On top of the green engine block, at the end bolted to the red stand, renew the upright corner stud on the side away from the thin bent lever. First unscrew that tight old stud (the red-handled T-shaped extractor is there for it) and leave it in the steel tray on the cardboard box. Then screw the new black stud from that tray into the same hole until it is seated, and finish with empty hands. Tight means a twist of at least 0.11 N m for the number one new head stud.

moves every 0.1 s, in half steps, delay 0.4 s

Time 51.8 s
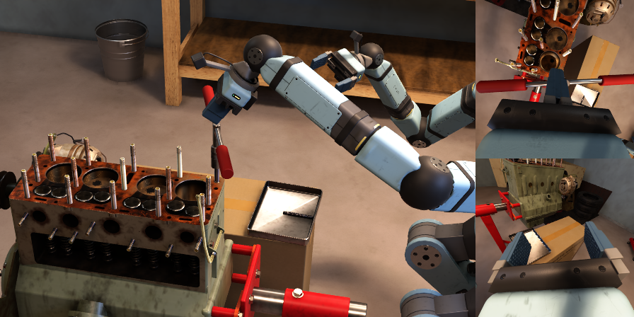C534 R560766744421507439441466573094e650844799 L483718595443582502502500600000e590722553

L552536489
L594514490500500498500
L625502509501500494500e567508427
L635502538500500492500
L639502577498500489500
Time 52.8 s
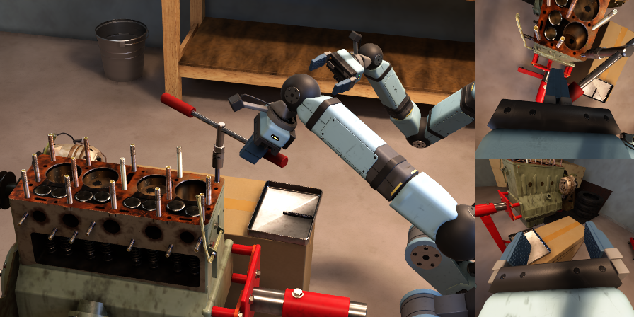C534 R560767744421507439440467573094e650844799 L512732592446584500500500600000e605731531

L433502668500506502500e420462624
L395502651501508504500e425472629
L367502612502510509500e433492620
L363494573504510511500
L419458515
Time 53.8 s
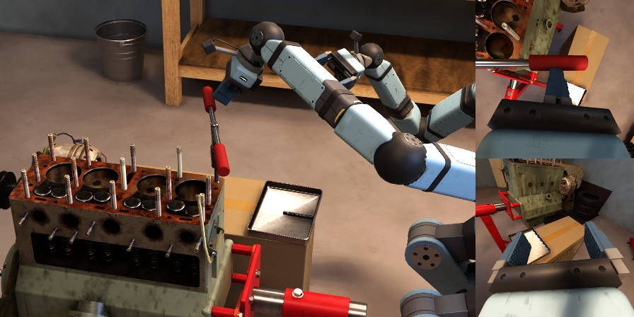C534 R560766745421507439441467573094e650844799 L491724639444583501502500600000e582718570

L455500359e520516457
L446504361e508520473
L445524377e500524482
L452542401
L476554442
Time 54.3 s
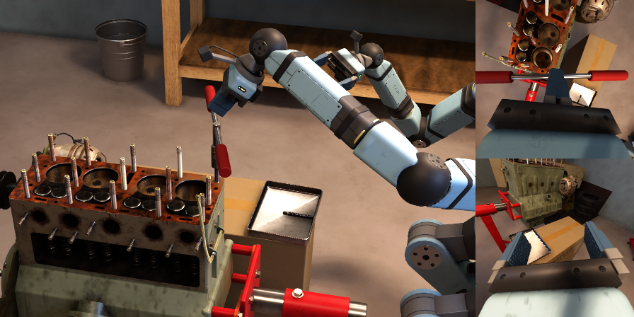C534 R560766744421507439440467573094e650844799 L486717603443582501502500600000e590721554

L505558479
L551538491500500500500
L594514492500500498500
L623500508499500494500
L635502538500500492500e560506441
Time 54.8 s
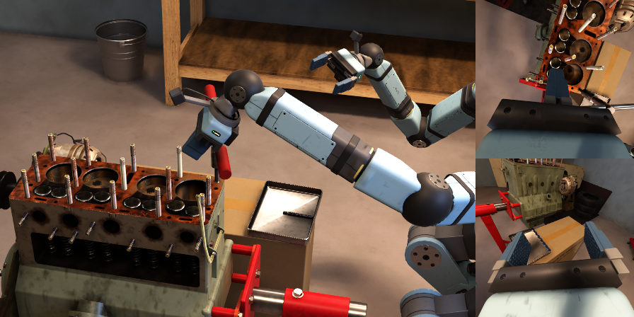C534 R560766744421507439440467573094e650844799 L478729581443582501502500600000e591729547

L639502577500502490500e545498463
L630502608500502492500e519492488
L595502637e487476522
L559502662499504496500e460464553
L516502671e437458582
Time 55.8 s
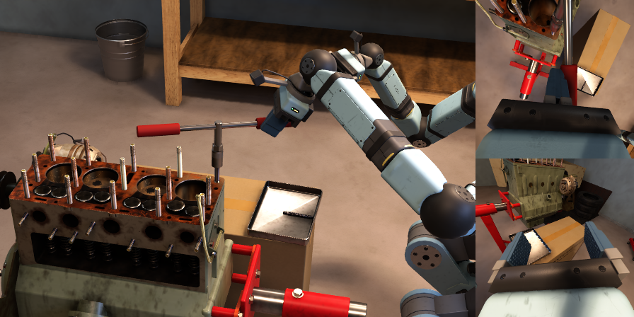C534 R560766743421507439441466573094e650844799 L515731620447585499498500600000e595723545

L420470509502504509500
L486444470
L511438423
L513446384
L492472359
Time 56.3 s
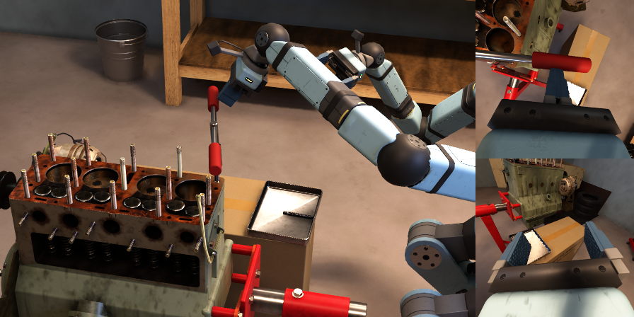C534 R560766745421507439441466573094e650844799 L491727641444583500501500600000e581719571

L470494356
L455504359e518518455
L446506361e510516472
L449522376e505522479
L456542402
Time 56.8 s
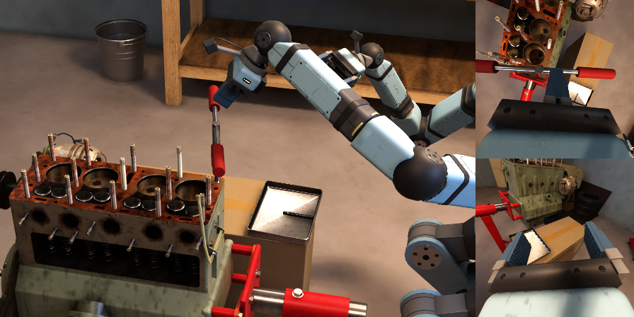C534 R560766744421507439440467573094e650844799 L489717611443582501502500600000e588721556

L476554442
L505556477
L551538491
L593514494500500498500
L623502510499500494500
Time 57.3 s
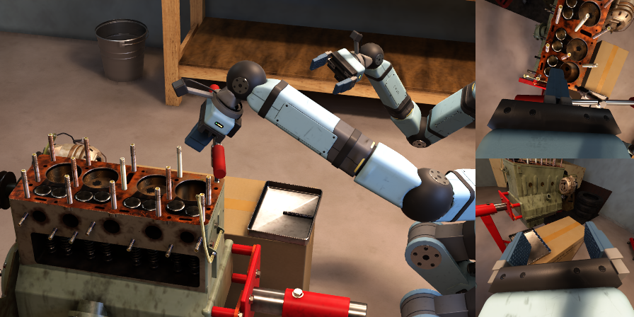C534 R560766744421507439440467573094e650844799 L477725581443582501502500600000e590727549

L635504540500500492500e557506443
L641502578500502490500e543496464
L628504606500504492500
L591504637499504494500
L555502659
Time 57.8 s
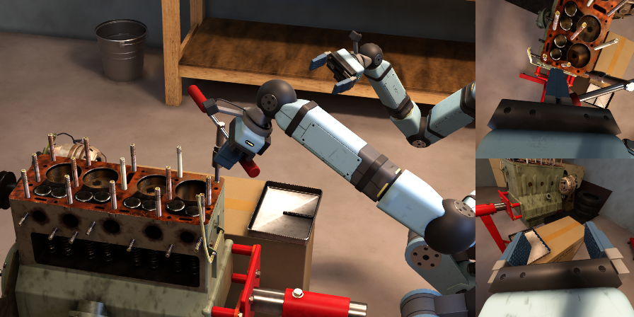C534 R559767745421507439440467573094e650844799 L500731583445583500501500600000e603732532

L512502669e439454583
L474500666498502500500e428452607
L430502661500506502500e422464622
L395502645501508504500e423478629
L372500607502508509500e433494619
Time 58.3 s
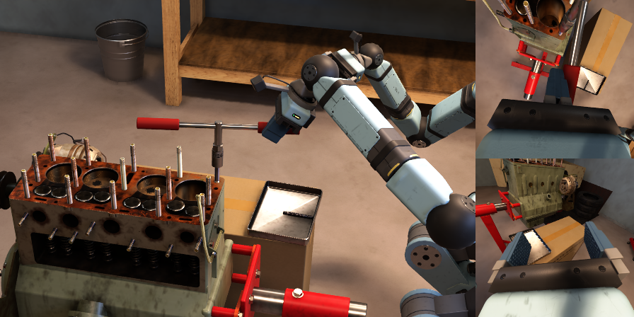C534 R560766744421507439440466573094e650844799 L517731614447585500499500600000e598726540

L365496573504508511500e444504605
L409492542
L459488518502506509500
hold
hold
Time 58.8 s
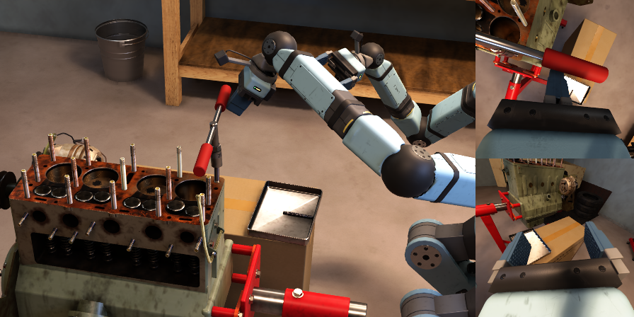C534 R560766744421507439441466573094e650844799 L491733641446584499500501600000e580721570

L508448490
L528412467
L526402420
L512434378
L486480360
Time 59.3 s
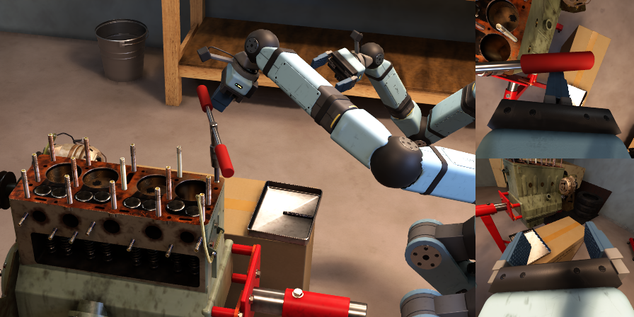C534 R560766744421507439440467573094e650844799 L489732642445584501502501600000e580721571

L469496358e529516441
L459498358
L451502360
L447526376
L456542400
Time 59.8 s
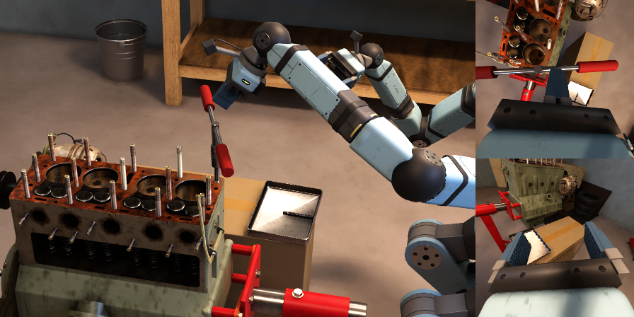C534 R560767744421507439440467573094e650844799 L489717611443582502502500600000e589720555

L478554442
L505556479
L551538491
L593514494501498496500e558512429
L622502512499500494500e564506432
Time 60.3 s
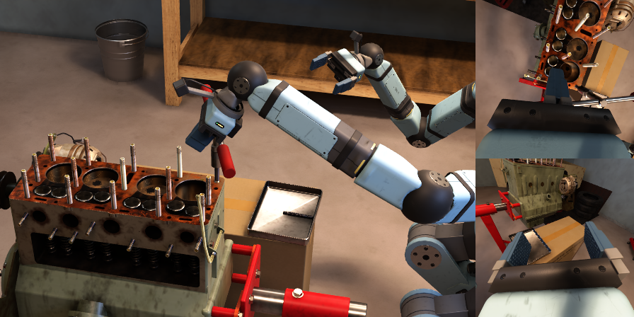C534 R560766744421507439440467573094e650844799 L478725581443582502502500600000e590728548

L632502541500500492500e555508444
L632502580500500490500e535500469
L624502609500502492500e514490493
L589502638e485478523
L553502659499504496500e457464554
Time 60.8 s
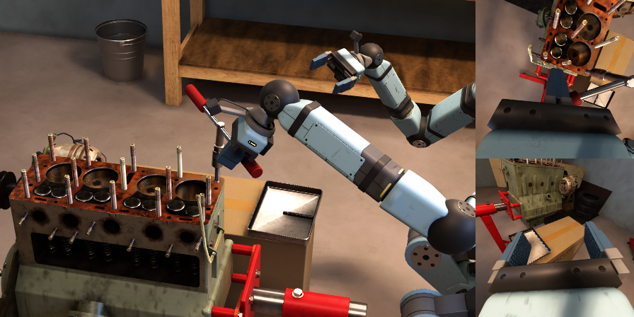C534 R559767745421507439440467573094e650844799 L501731583445583501501500600000e603732532

L510502668e437458584
L472500666500502500500e426458607
L431502659500506502500e423468618
L396502639501508504500e426480623
L369500602502508509500e433494619
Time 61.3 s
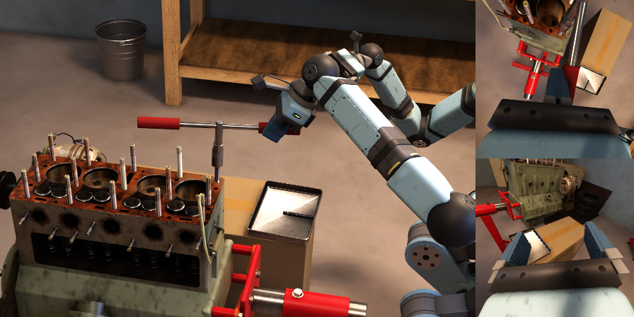C534 R560766744421507439440466573094e650844799 L517731614447585500500500600000e598725540

L369490566504506511500e449500602
L431452524504506509500
L497416475
L521404421
L511438382
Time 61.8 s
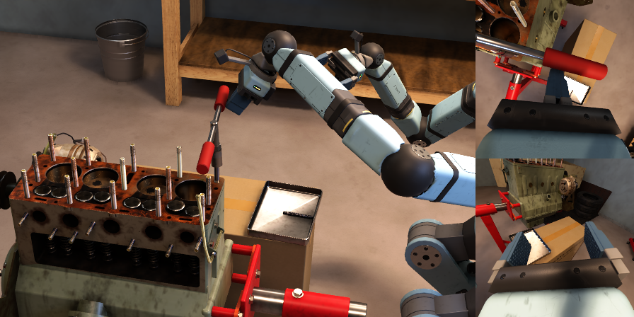C534 R560766744421507439441466573094e650844799 L491733641446584499500501600000e581721570

L485480362
L470496356
L462498357
L453504361e514516466
L449524376e507518475
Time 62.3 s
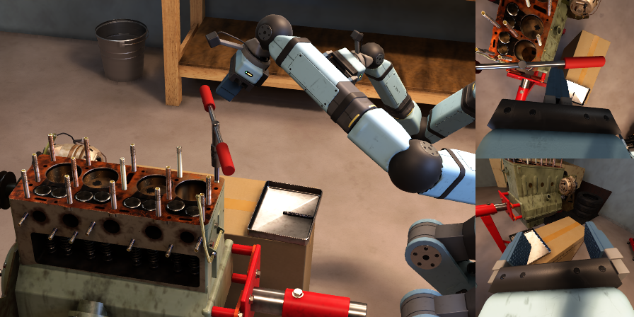C534 R560766744421507439440467573094e650844799 L491717619443582501502500600000e587719559

L458542401e503526478
L478556442
L505558477
L551538491
L593514496498500498500
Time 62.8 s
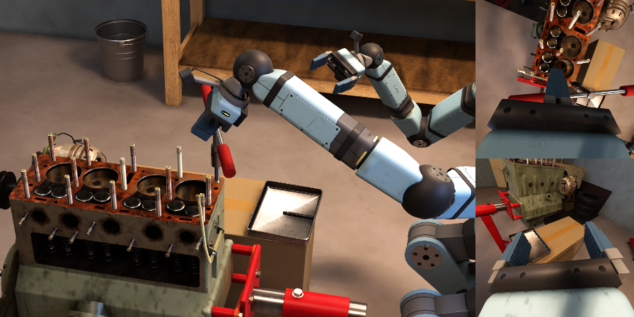C534 R560766744421507439440467573094e650844799 L479721583443582502502499600000e590725549

L622502514499500494500
L632502543500500492500e555508446
L630502580500502492500e537496469
L619502610500502492500e513488495
L585504637e482476527
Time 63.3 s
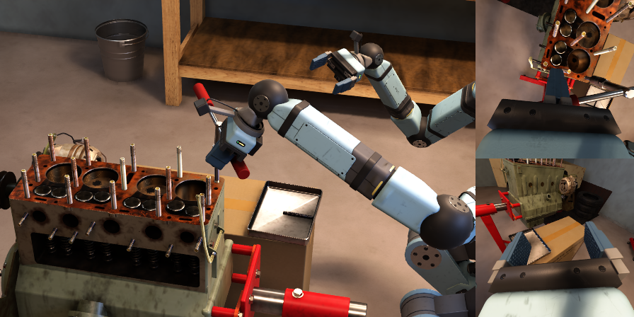C534 R560766744421507439440467573094e650844799 L495730581444583501501500600000e601732534

L549502658e457464556
L507502663e437458582
L469500663e426458605
L429502655500506502500e423468620
L396502637501506504500e428480624
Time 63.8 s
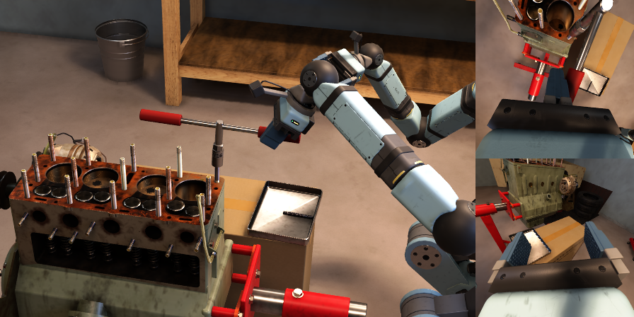C534 R560766744421507439440466573094e650844799 L518731608447585500501500600000e601728536

L372500599503506507500
L373492566504508511500
L432456522
L497424469
L519428414
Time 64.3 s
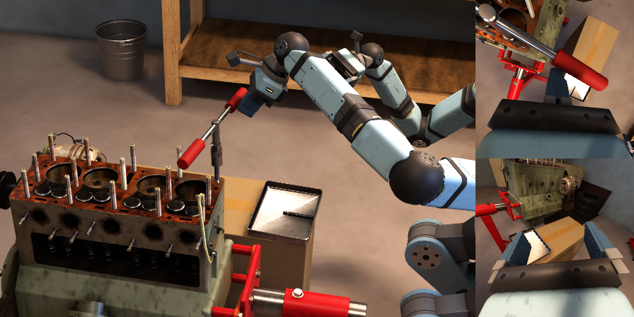C534 R560766744421507439441466573094e650844799 L498732638446584499499501600000e583721565

L511450384
L491476365e534508430
L474492357e530514439
L460498356e518520455
L451506360e511522468
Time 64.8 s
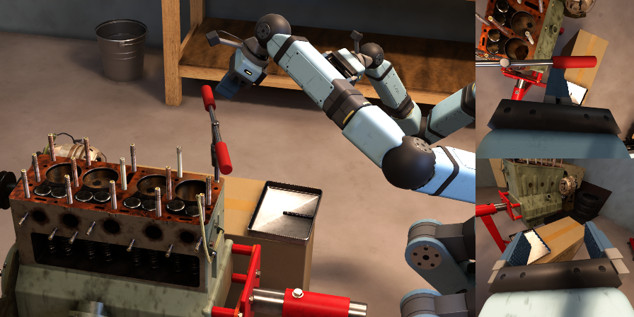C534 R560766745421507439441467573094e650844799 L492717627443582501502500600000e585719562

L451526377e506524475
L461542399
L480554440
L505558477
L551538493498500500500
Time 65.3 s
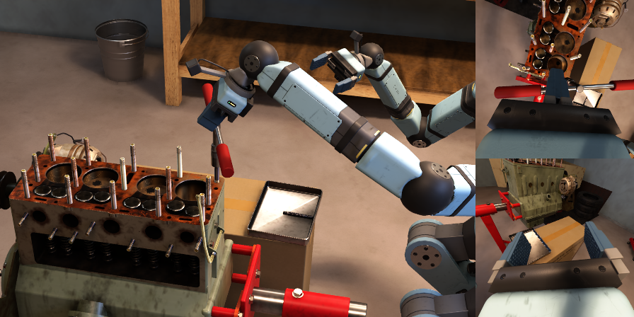C534 R560766744421507439440467573094e650844799 L482719588443582502502499600000e590724550

L593514496498500498500
L621500516499500494500
L629502545500500492500e554506448
L630502581500502492500e537496469
L618504608500502492500e513486495
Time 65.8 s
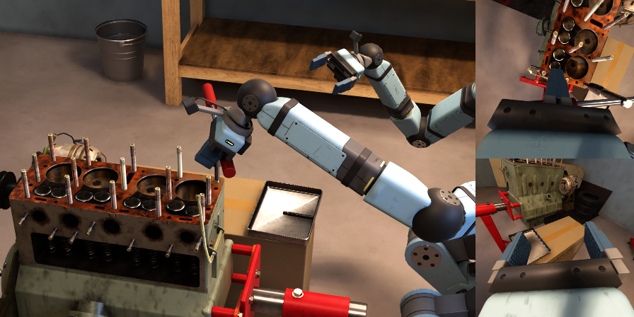C534 R560766744421507439440467573094e650844799 L490730580443582501502500600000e598732538

L583504635
L546502657
L503500664
L467500661500502500500e428458605
L428502650502504502500e427464617
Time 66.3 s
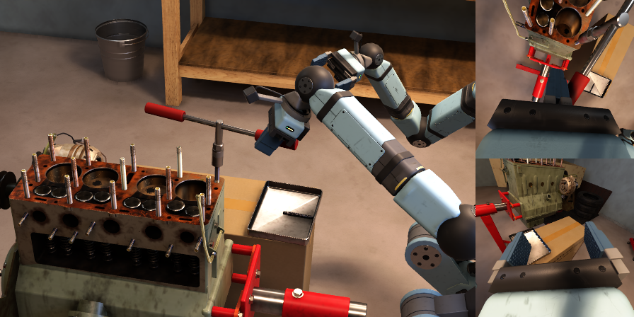C534 R560766744421507439440466573094e650844799 L517731601447585501501500600000e604730533

L398502631501506504500e428478622
L374498599502508509500e436494615
L371496568502508511500e447504603
L412494536e470504563
L462490514
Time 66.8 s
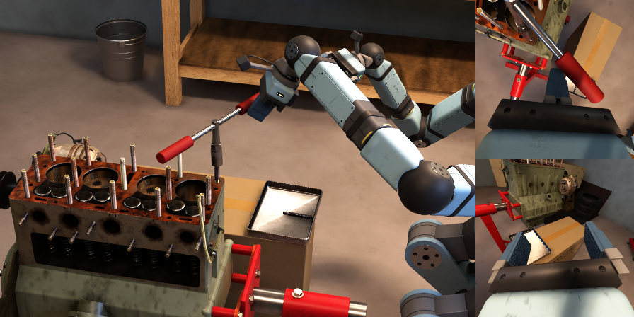C534 R560766744421507439441466573094e650844799 L504732634447585499499501600000e586721559

L489490502503502507500
L491490502
L494484499
L513450486
L530416464
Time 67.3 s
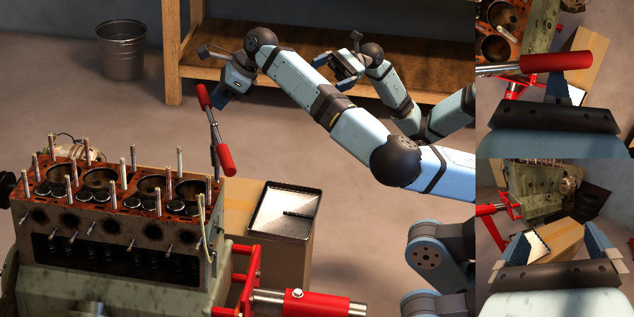C534 R560766744421507439441466573094e650844799 L487732643444583501502500600000e579722573

L530404417
L519432377
L487480360
L469498358
L462498357e522516454
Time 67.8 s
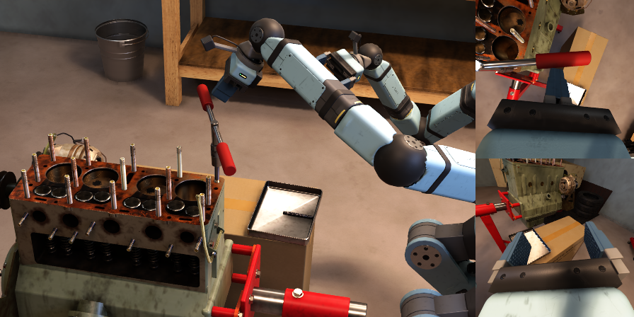C534 R560766745421507439441467573094e650843799 L492719634443582501502500600000e584718567

L455504359
L453524375
L461544399
L480554440
L507556475
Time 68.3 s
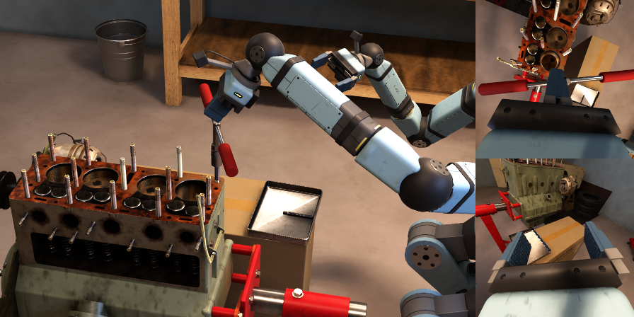C534 R560766744421507439441466573094e650844799 L484716595443582502502500600000e590723552

L553538493498500500500
L593514498499500496500
L619500518501500494500e559508437
L629502547500500492500e554504448
L627504583500500492500e533498472
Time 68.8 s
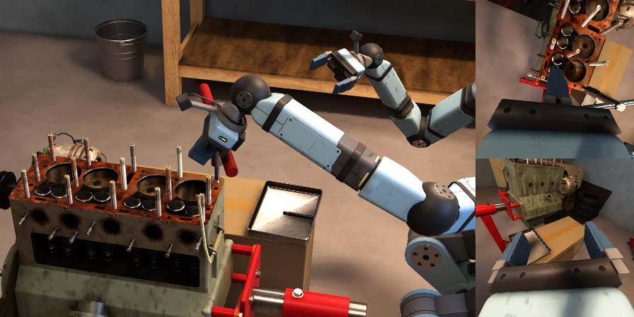C534 R560767744421507439440467573094e650844799 L484730580443582501502500600000e595731541

L613504611500502492500e509488498
L577504635e480476528
L542502654e455464558
L502500660e437458584
L466500658500502500500e428458605
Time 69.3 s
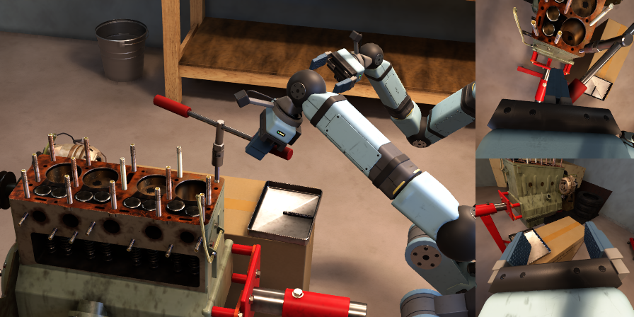C534 R560766744421507439440466573094e650844799 L514730594447585501501500600000e605731531

L427500648500504502500
L398500629501506504500
L377500596502506509500
L374494561502506511500
L433462518
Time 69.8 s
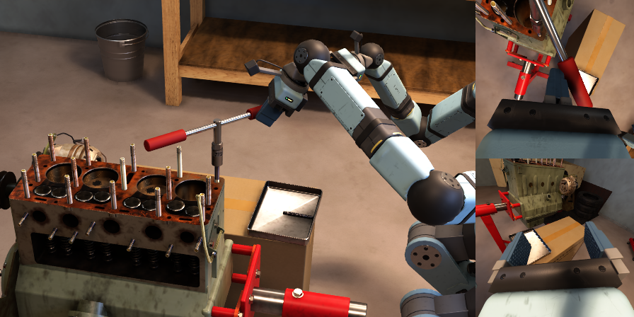C534 R560766744421507439441466573094e650844799 L510731629447585499499501600000e590722553

L497432469
L518430416e533478452
L513448384e540492431
L493474363e534510428
L474494355e528520437
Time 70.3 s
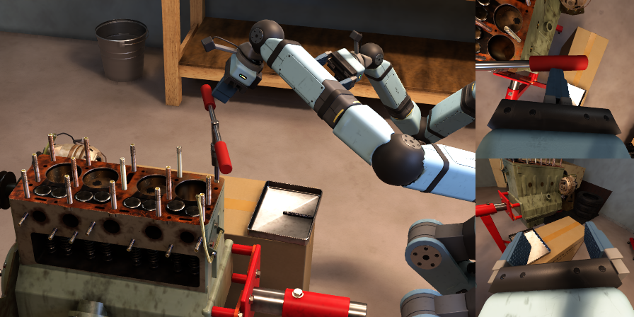C534 R560767745421507439440467573094e650844799 L490723639443582501501500600000e581719570

L462500355
L455504359
L455524376
L463542398
L482556441
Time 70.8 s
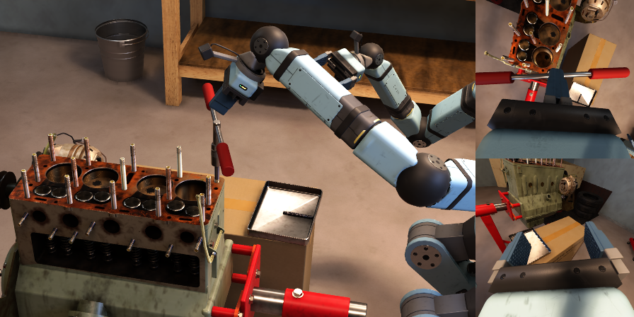C534 R560766744421507439440466573094e650844799 L487716602443582501502500600000e590721553

L507558477
L550538495
L592514500499500496500e555512434
L620500520499500494500e558506439
L629500548500500492500e549508451
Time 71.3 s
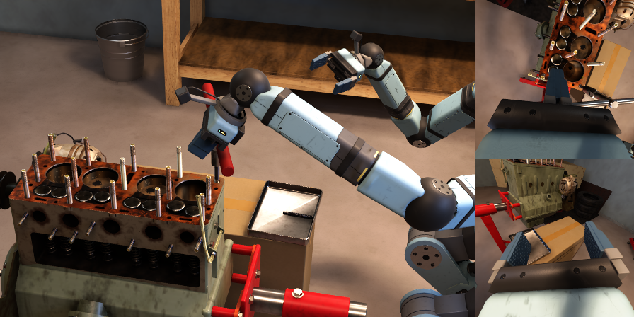C534 R560766744421507439440467573094e650844799 L481728580443582501502500600000e592730545

L626502581500500492500e533500472
L610504608502502492500e509486498
L575504637e479474530
L540502654499502496500e454462560
L500500660e436458586
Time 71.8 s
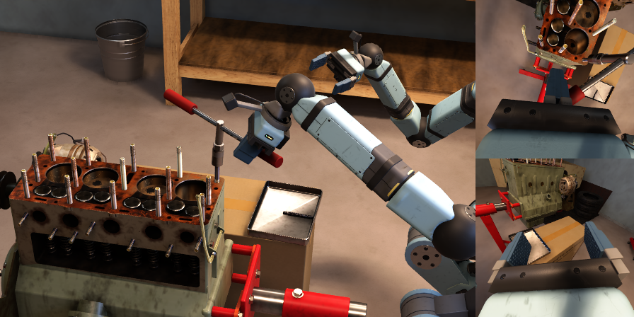C534 R560766744421507439440467573094e650844799 L509730589446584500501500600000e605732531

L464500656500502500500e426460607
L428502644501504504500e426470615
L399502625501506506500e429482620
L376500592501506506500e438494613
L373494558502506509500
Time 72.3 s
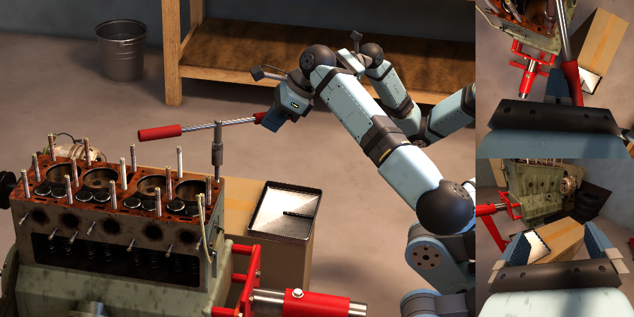C534 R560766744421507439440466573094e650844799 L514730623447585499499500600000e593723547

L432462512
L501430467
L522428417501500504500
L513450384
L489476363
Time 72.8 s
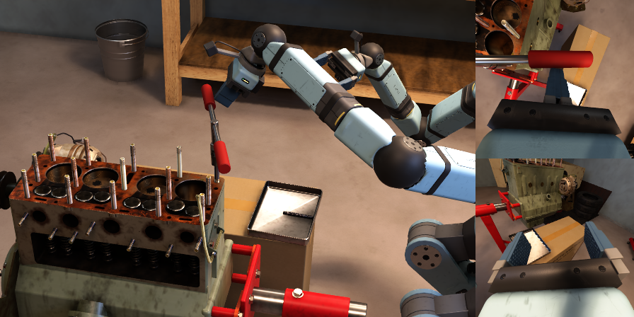C534 R560767745421507439440467573094e650844799 L489727642444583501502501600000e580720572

L474494355e528516438
L464500355e523516450
L457504358e516520463
L458522374e511524470
L465542398
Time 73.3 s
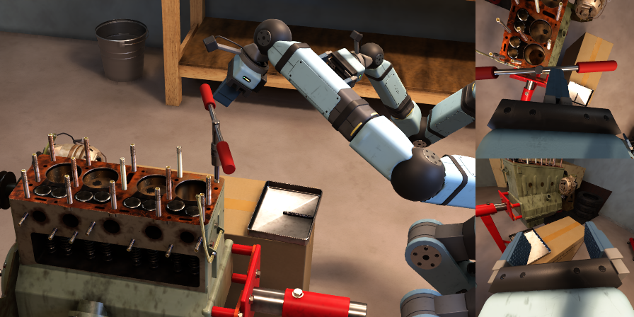C534 R560766744421507439440467573094e650844799 L489716611442582501502500600000e588721556

L482556441
L507560477
L550538495500500498500
L592514500501500496500
L620500520499500494500
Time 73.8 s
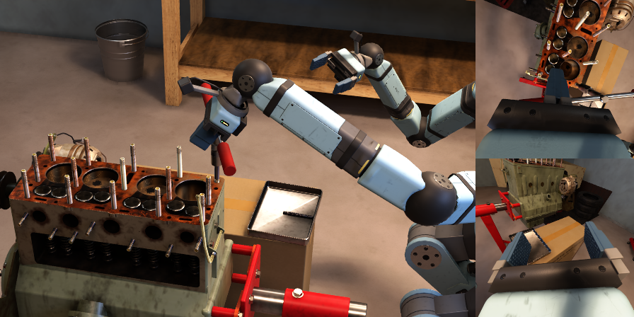C534 R560766744421507439440466573094e650844799 L480724580443582501502500600000e592728546

L627502548500500492500
L623502582500500492500e532494474
L607504609500502492500e508482500
L573502637e479472530
L536502653e454462560
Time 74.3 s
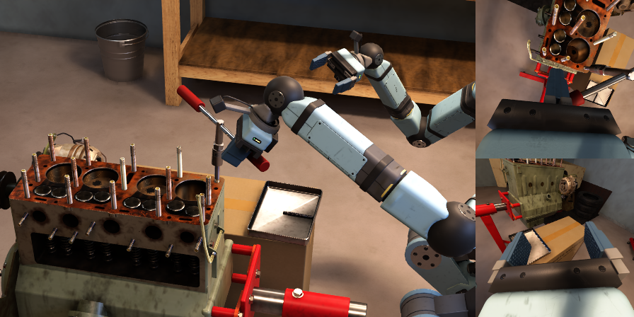C534 R560767745421507439440467573094e650844799 L503729585445584501501500600000e603733532

L497502657e436458586
L463500652500502500500
L427502640499502504500
L398500621501504506500
L376498588502504509500
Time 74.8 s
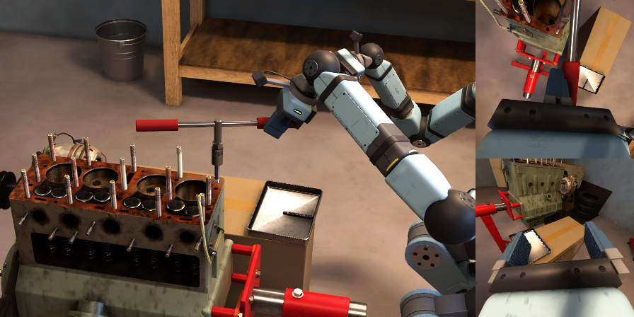C534 R560766744421507439440466573094e650844799 L517730617448585500501500600000e597725542

L373496556502504511500e452498598
L416494531
L467492511
hold
hold
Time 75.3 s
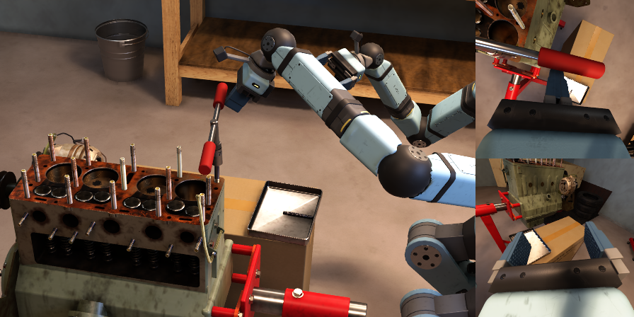C534 R560766744421507439441466573094e650844799 L490731641444583500501501600000e580722570

L517454487
L535416463
L532408417
L517444383
L487482360
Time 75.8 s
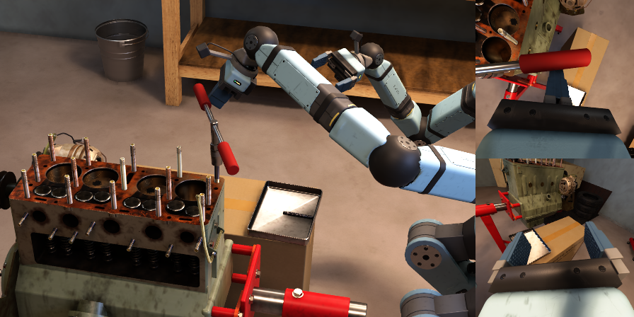C534 R560767745421507439440467573094e650844799 L488730642444583501502500600000e580721572

L474496355e530518437
L466498355e525516450
L459504358
L458524372
L467542397
